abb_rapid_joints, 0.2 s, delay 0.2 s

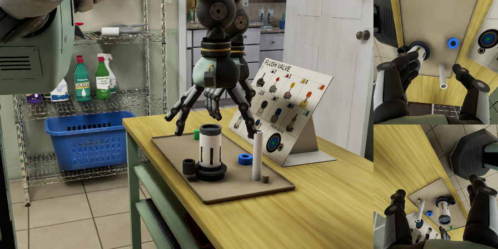R joints 128 33 -126 125 -62 17 11, 441 -167 210, 1 0 -100, -97 26 -1, 126, tips 0 -75 145, 23 74 146, 0 74 147, -23 103 129. L joints 110 19 -114 96 -70 18 2, 533 79 175, -2 -1 -100, 96 27 -2, 73, tips 0 45 145, 23 -43 146, 0 -46 147, -23 -46 146. Torso joints 667. Base. Camera 269 -998 469, 13 95 -29, 99 -13 -1
T_ROB_R: MoveAbsJ [127.7,33.5,-125.7,124.6,-62.1,17.5,10.8], vmax, fine, tool0;
T_ROB_R: g_MoveTo 126.1;
T_ROB_R: Set_thumb [0.0,-75.4,145.0];
T_ROB_R: Set_index [23.0,73.8,146.5];
T_ROB_R: Set_middle [0.0,74.4,146.8];
T_ROB_R: Set_ring [-23.0,102.5,129.1];
T_ROB_L: MoveAbsJ [109.8,18.5,-114.2,96.0,-70.4,17.7,1.7], vmax, fine, tool0;
T_ROB_L: g_MoveTo 73.0;
T_ROB_L: Set_thumb [0.0,45.1,144.8];
T_ROB_L: Set_index [23.0,-42.8,146.3];
T_ROB_L: Set_middle [0.0,-45.6,146.6];
T_ROB_L: Set_ring [-23.0,-45.9,146.4];
Set_torso [667.0];
Set_base [0.0,0.0,0.0];

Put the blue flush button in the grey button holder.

T_ROB_R: MoveAbsJ [127.7,33.5,-125.7,124.7,-62.1,17.4,10.9], vmax, fine, tool0;
T_ROB_R: Set_thumb [0.0,-75.5,145.3];
T_ROB_R: Set_index [23.0,74.0,146.1];
T_ROB_R: Set_middle [0.0,74.3,146.9];
T_ROB_R: Set_ring [-23.0,103.1,129.1];
T_ROB_L: MoveAbsJ [103.5,17.4,-120.1,84.3,-65.5,14.9,-7.9], vmax, fine, tool0;
T_ROB_L: g_MoveTo 70.4;
T_ROB_L: Set_thumb [0.0,44.7,145.0];
T_ROB_L: Set_index [23.0,-43.7,146.2];
T_ROB_L: Set_middle [0.0,-43.6,146.6];
T_ROB_L: Set_ring [-23.0,-43.9,146.5];
